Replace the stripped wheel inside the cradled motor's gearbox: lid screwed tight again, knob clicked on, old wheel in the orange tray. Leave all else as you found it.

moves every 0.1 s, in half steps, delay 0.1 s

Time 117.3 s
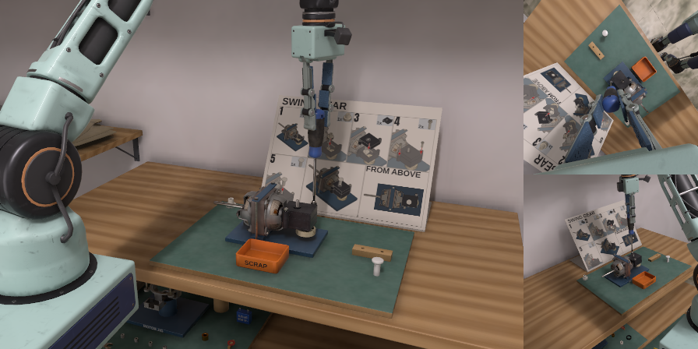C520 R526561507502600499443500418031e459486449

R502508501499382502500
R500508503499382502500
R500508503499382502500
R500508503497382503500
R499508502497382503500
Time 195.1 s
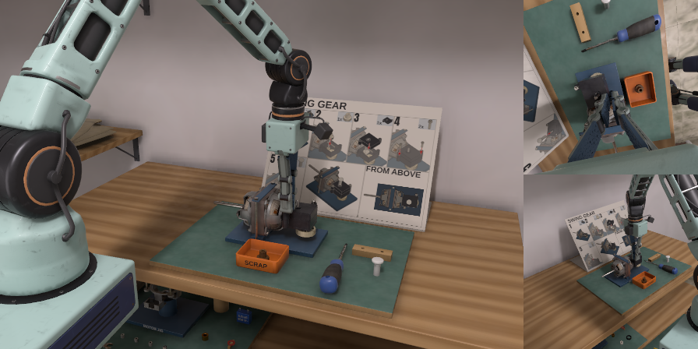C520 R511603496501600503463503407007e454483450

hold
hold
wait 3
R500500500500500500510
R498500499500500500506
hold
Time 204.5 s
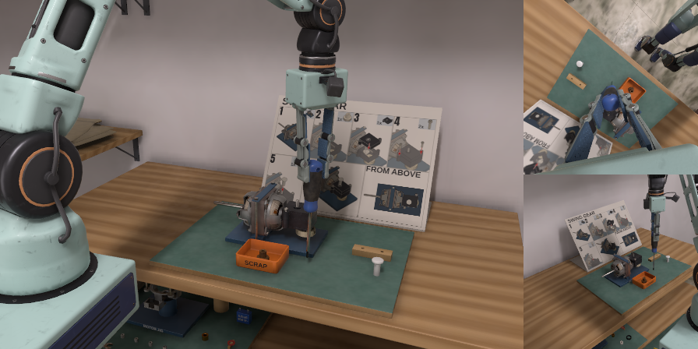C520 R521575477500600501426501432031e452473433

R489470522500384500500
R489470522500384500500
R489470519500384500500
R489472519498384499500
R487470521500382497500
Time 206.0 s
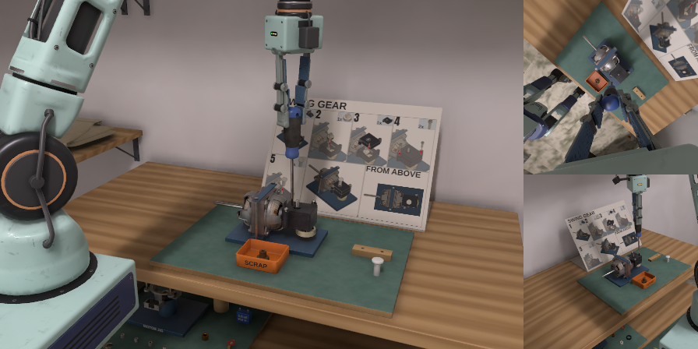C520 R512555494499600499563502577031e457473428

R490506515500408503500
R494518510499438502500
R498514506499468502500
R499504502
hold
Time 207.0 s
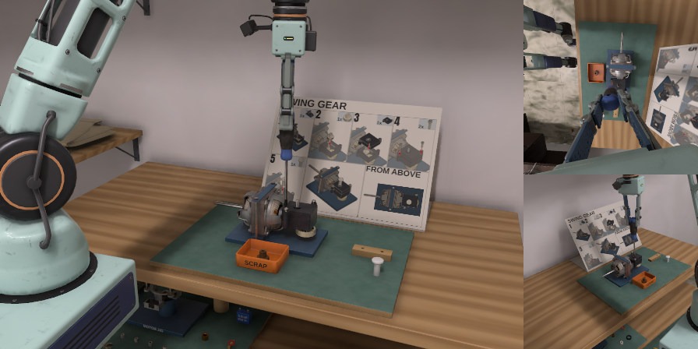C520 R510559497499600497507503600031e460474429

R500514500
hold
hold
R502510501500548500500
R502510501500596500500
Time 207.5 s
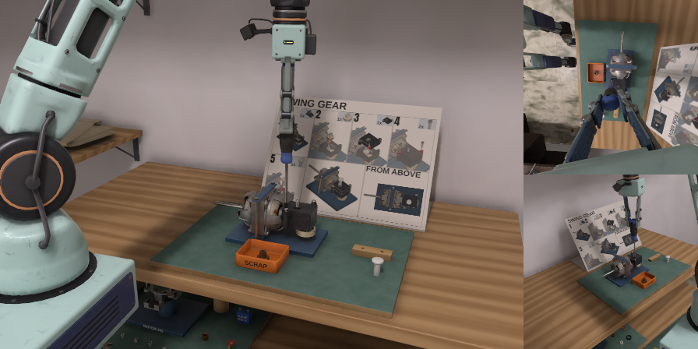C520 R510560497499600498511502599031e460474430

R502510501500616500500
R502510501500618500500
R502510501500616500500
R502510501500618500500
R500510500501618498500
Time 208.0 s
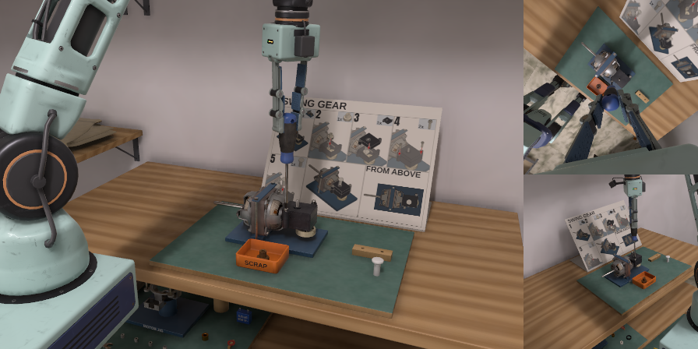C520 R510560497498600500592502539031e456474432

R500510500501620498500
R502510501500618500500
R502508501500616500500
R500508500500620500500
R500508500501618498500
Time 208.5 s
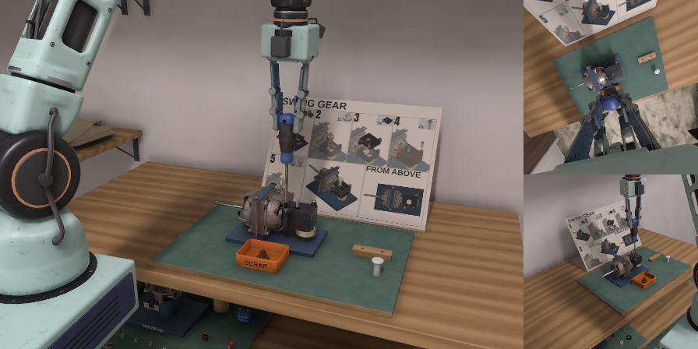C520 R510560497500600502577501436031e451473434

R500508500500620500500
R500508500500620500500
R500508500501618498500
R500508500501616498500
R500508500500620500500
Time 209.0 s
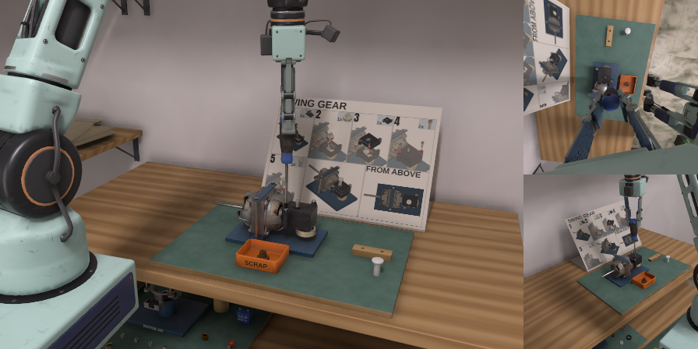C520 R510560497503600501478501402031e447473437

R499508502500620500500e492504512
R499508502501618498500
R499508502501616498500
R500508503501618498500
R500506503501610498500
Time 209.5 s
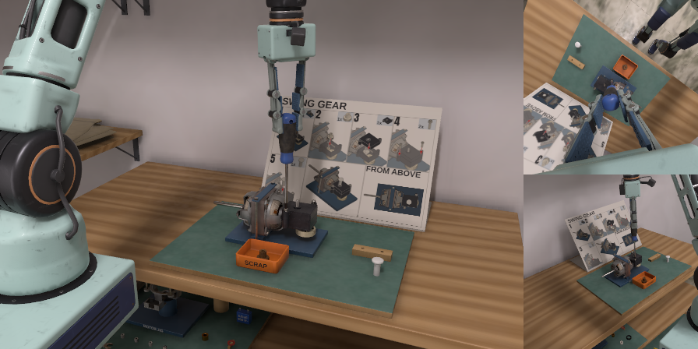C520 R510560497502600498403502475031e444474441

R500506503501568498500
R502506501501526498500
hold
hold
R500496503
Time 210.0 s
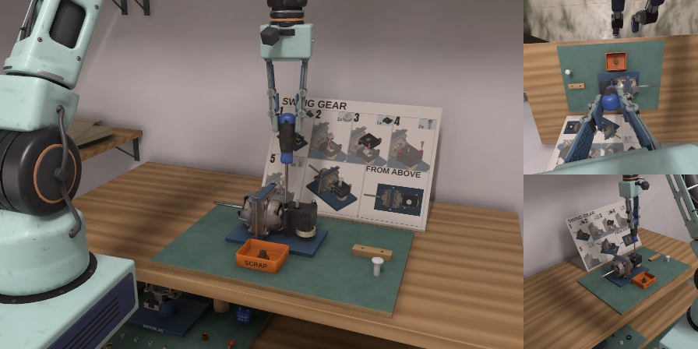C520 R510560497501600497401502516031e443475443

R500488503500492500500
R500482500500452500500
R501484498500408500500
R501488498500388500500
R500490500500384500500
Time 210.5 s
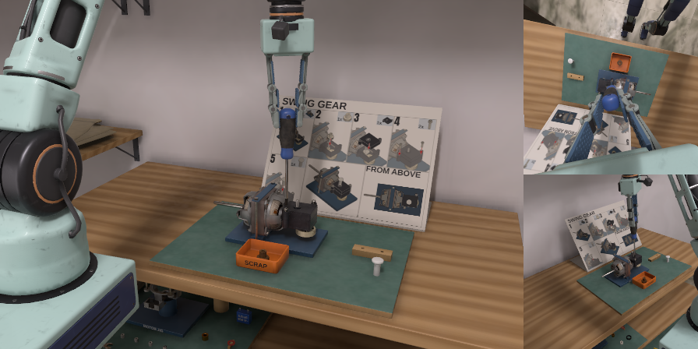C520 R510557497503600498404502471031e444473439

R500494500499384502500
R500498500499384502500
R502500501499386502500
R502500501500382500500
R500500500502384501500
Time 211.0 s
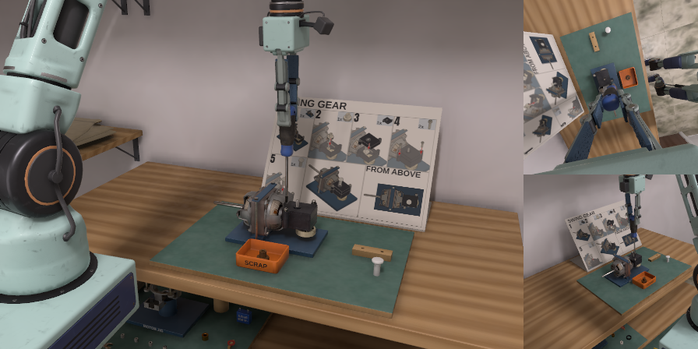C520 R510556497503600501482501402031e447472435

R500500500499386502500
R500500500499382502500
R500502500499384502500
R500500500500384500500
R499500502500384500500
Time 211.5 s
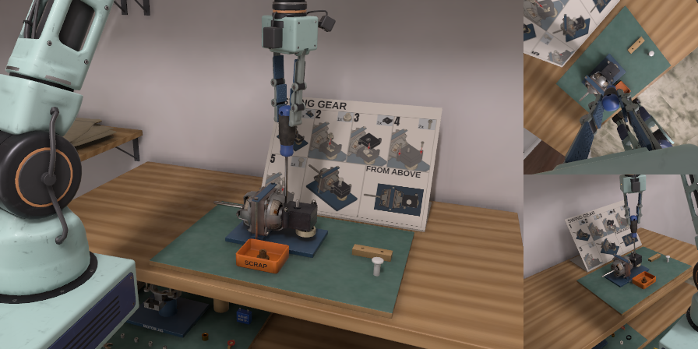C520 R510556497500600502579501439031e452472432

R499500502500384500500
R500500500499384502500
R500502500499384502500
R499506502500384500500
R500506500500384500500
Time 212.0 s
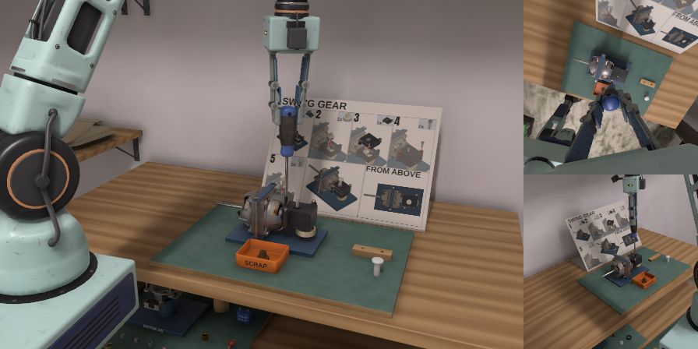C520 R510556497498600500591502542031e456474431

R498506499500382500500
R498508499500384503500
R498508499499392502500
R500512500500434500500
R500518500500476500500
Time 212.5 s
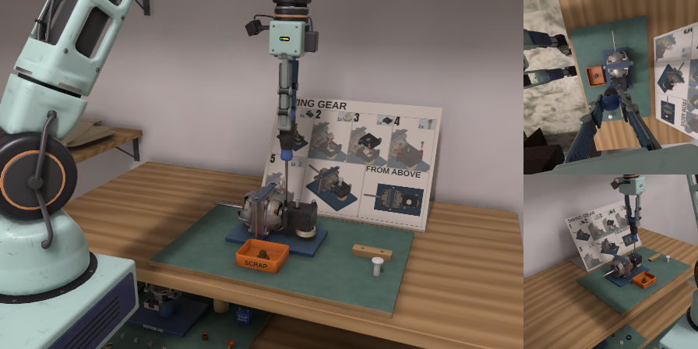C520 R510559497498600497511503599031e459475430

R500514500
R500508500500500500500
hold
hold
R500508500500548500500
R502508501500598500500
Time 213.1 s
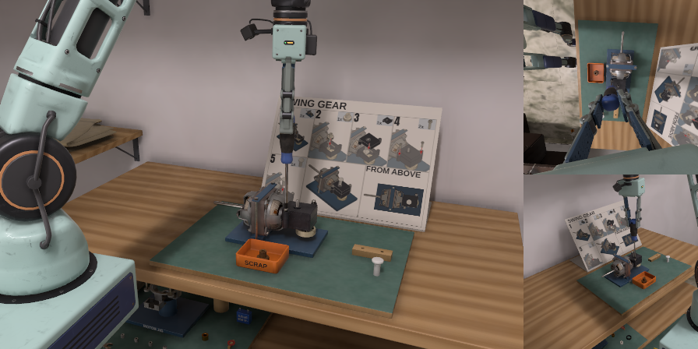C520 R510560497499600498511503599031e459475430

R502508501500616500500
R502508501501618498500
R500508500501620498500
R500508500501620498500
R502508501500618500500
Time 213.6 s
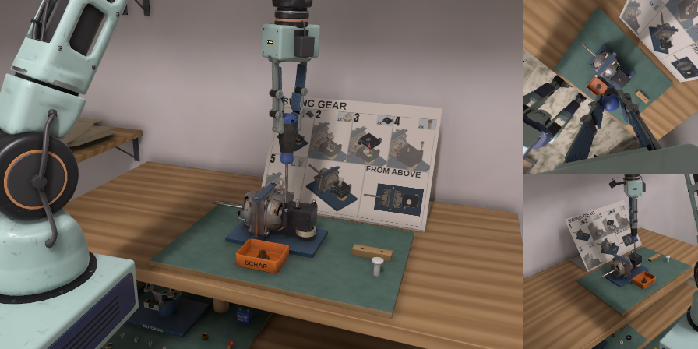C520 R510560497498600501592501538031e455473432

R502508501500618500500
R502508501500620500500
R500508500500618500500
R500508500500620500500
R500508500500620500500
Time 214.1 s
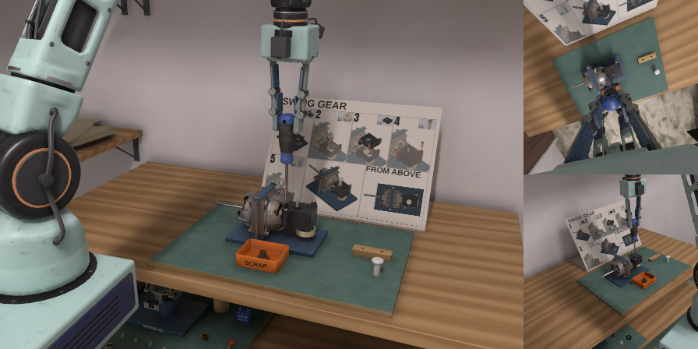C520 R510560497500600502576501435031e451473434

R500508500500618500500
R500508500501618498500
R500508500501620498500
R500508500500620500500
R500508500500618500500
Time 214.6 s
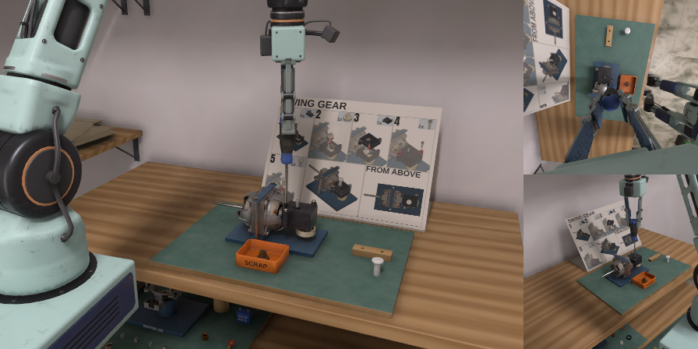C520 R510560497502600501478501403031e447473437

R499508502501618498500
R499508502501618498500
R499508502501620498500
R499508502501620498500
R500506503501612498500e492508515
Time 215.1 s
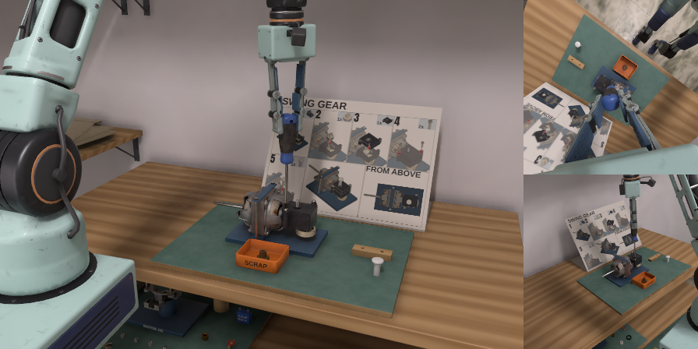C520 R510560496502600498403502475031e443474442

R500498503500570500500
R502488501500520500500
R500484500501458498500
R498484499501408498500
R501488498500388500500
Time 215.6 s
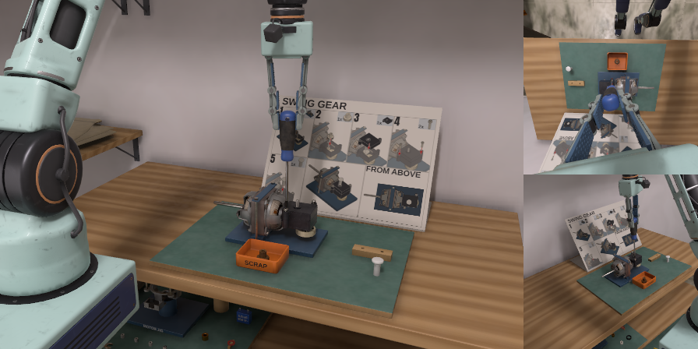C520 R510558497503600498400503492031e443474441

R503490500499384502500
R502494501499384502500
R500498500499384502500
R500500500499384502500
R502500501500382500500
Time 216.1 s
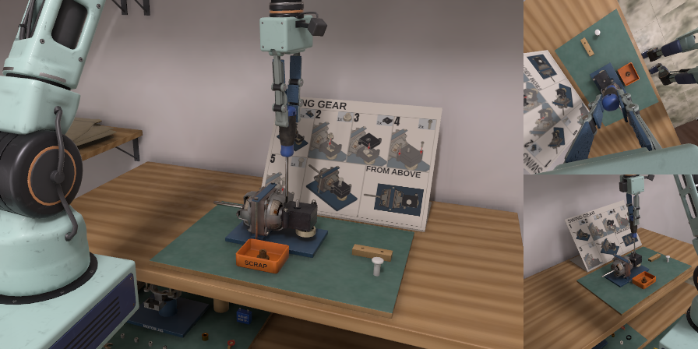C520 R510556497503600500460501408031e446473436

R502500501500382500500
R500500500499384502500
R500500500499384502500
R499500502499384502500
R499500502500386500500
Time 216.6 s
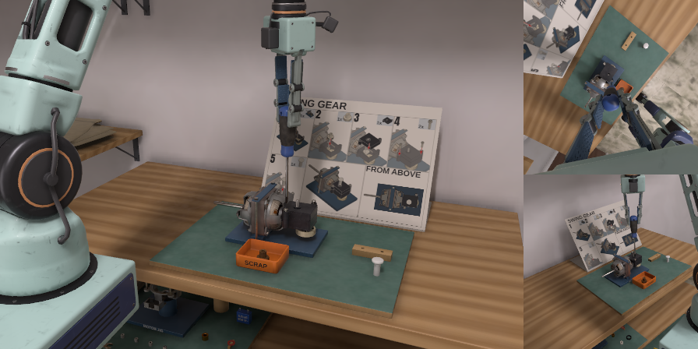C520 R511556497501600502564501423031e450473433

R499500502500382500500
R500500500499384502500
R500500500499382502500
R500504500500384500500
R497504500502384501500
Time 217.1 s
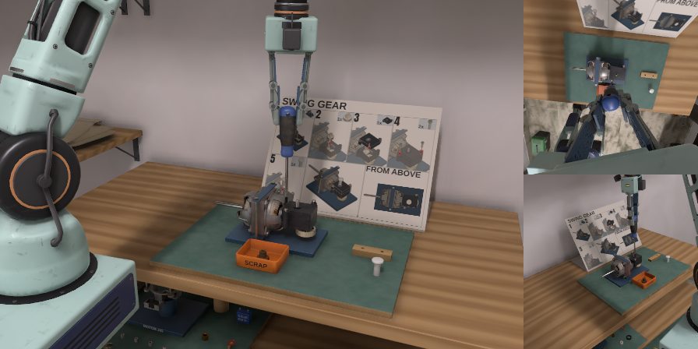C520 R510557497498600500598502521031e455473432

R498506499500382500500
R500508500500382500500
R500508500499382502500
R500508500499394502500
R500512500500432500500
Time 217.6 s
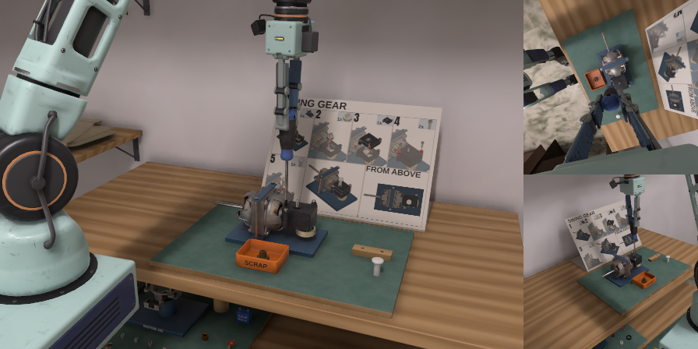C520 R510558497498600498527503596031e459475430

R498518499
R498512499
R500508500500500500500
hold
hold
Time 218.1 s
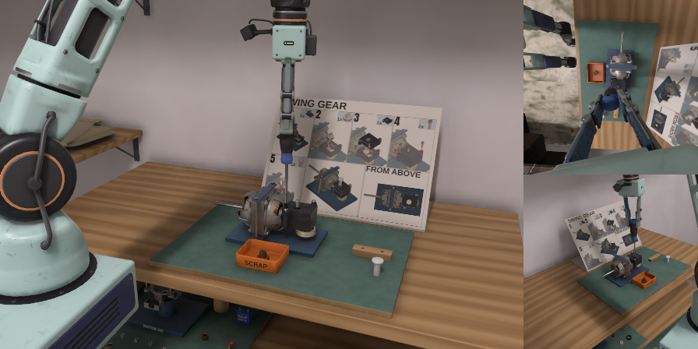C520 R510560497499600498506503600031e459475430

R500508500500550500500
R502508501501598498500
R502508501501618498500
R502508501500620500500
R502508501500620500500
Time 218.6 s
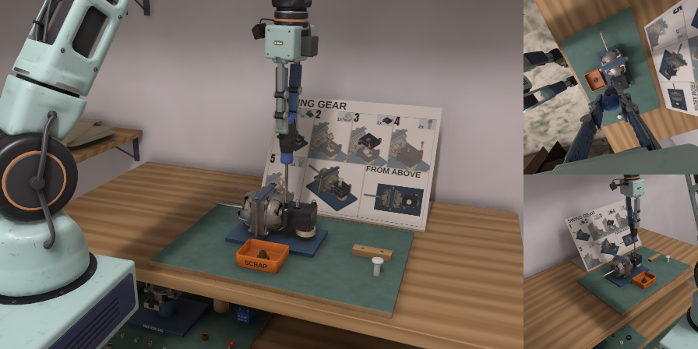C520 R510560497498600499568502574031e457474432

R500508500501618498500
R500508500501618498500
R502508501500620500500
R502508501500618500500
R502508501500620500500
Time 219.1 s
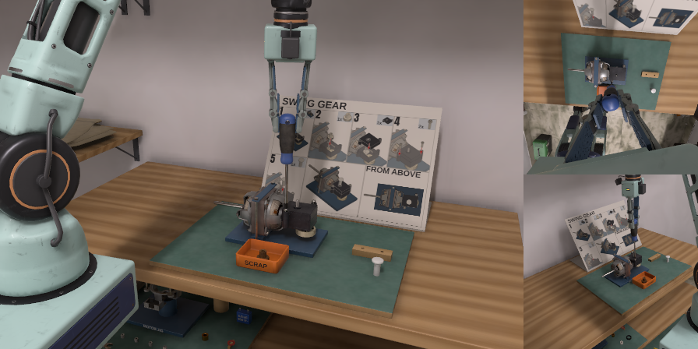C520 R510560497499600502597501475031e452473433

R500508500501620498500
R500508500501620498500
R500508500501620498500
R502508501500618500500
R500508500500620500500
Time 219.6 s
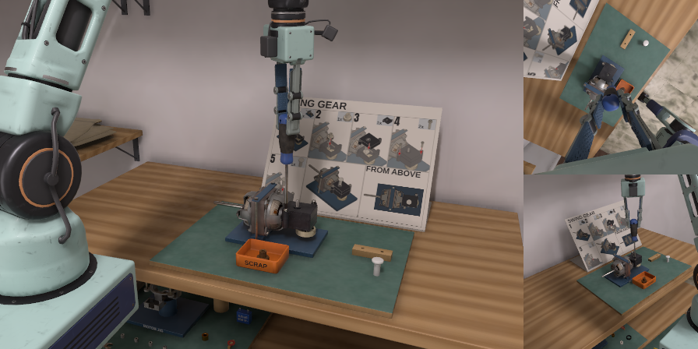C520 R510560497502600501522501402031e448473436

R500508500501620498500
R500508500501618498500
R500508500501620498500
R499508502501618498500
R499508502501620498500
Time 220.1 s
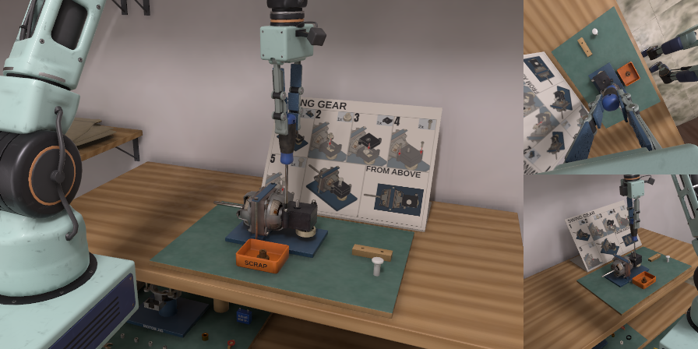C520 R510560497502600499423501436031e444474440

R500508503501618498500
R500506503501612498500
R500498503501570498500
R502488501501518498500
R502484501500458500500
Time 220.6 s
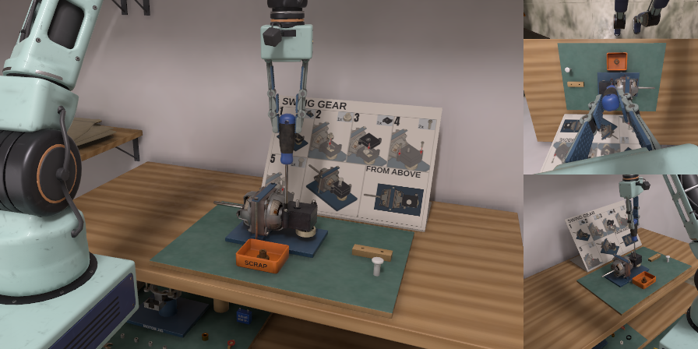C520 R510560497501600497401502515031e442476444

R501484498500410500500
R500488500500388500500
R500490500500382500500
R500494500499382502500
R500498500499386502500
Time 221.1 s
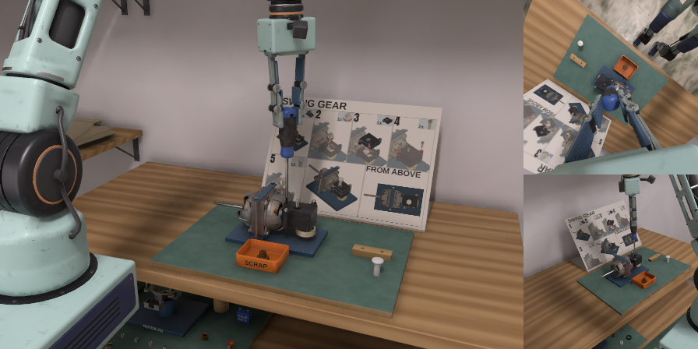C520 R510557497503600499426502433031e444473439

R502500501499384502500
R500500500500384500500
R500500500502384501500
R500500500499384502500
R502500501499386502500
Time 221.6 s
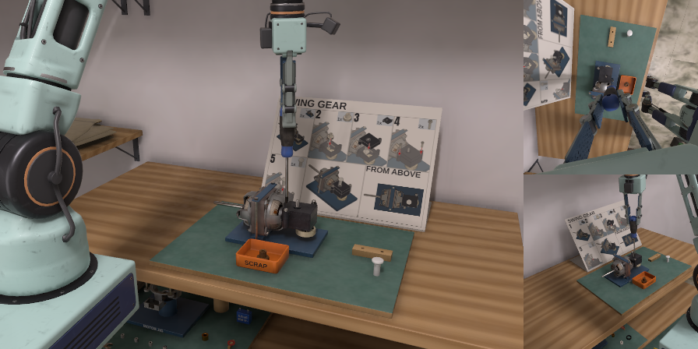C520 R510557497502600502526501403031e448472435

R499500502499384502500
R500500500500384500500
R500500500500382500500
R499500502500382500500
R499500502500384500500
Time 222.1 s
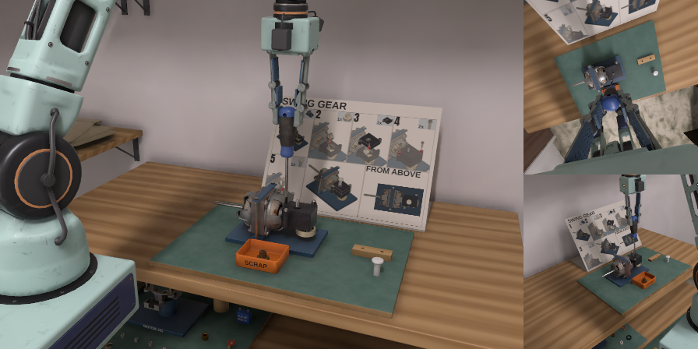C520 R510557497499600501597501478031e452473433

R497502500500384500500
R498506499499384502500
R500508500499384502500
R500508500500384500500
R498506499500384500500
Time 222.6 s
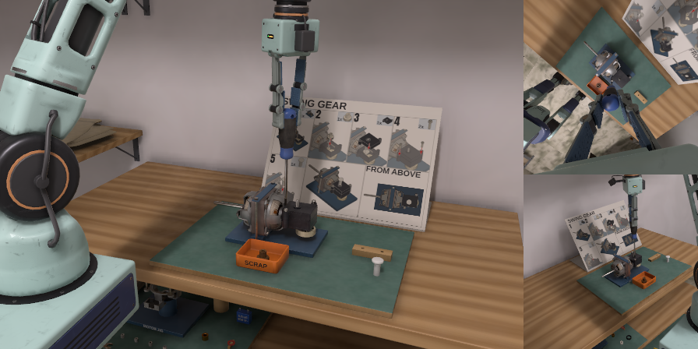C520 R510558497498600499564502577031e457474431

R498506499500394500500
R500514500500432500500
R500518500
R500512500500496500500
hold
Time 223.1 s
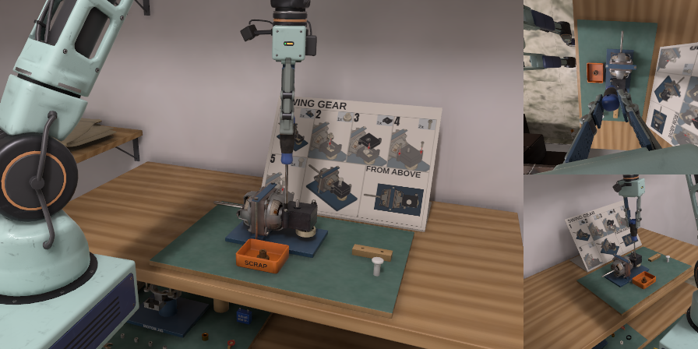C520 R510560497499600498507502600031e458474430

hold
R500494500
R500482500
R500482500
R501492498
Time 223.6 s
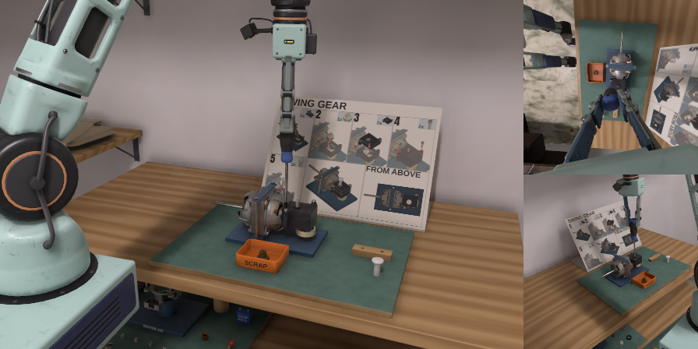C520 R510558497499600498506502600031e458474430

R501498498
hold
hold
R500504500
R500510500
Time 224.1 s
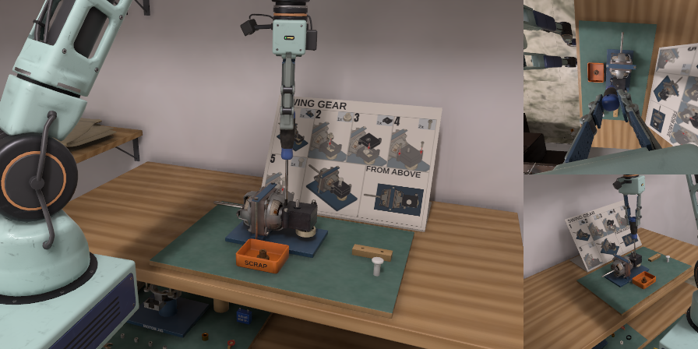C520 R510558497499600498507502600031e458474430

R500516500
R500520500501500498500
hold
R500510500
hold
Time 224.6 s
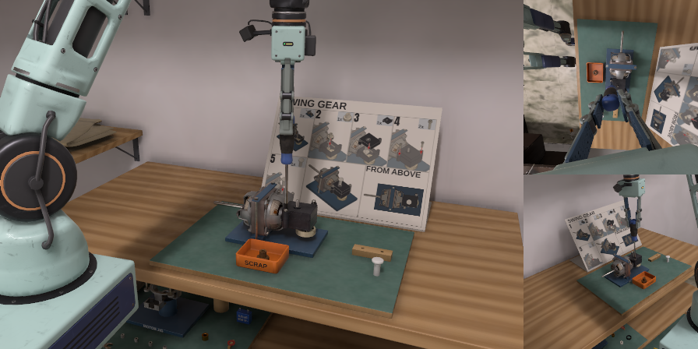C520 R510560497500600498507502600031e458474430

hold
R502510501500548500500
R502510501500598500500
R502510501500614500500
R500510503501618498500
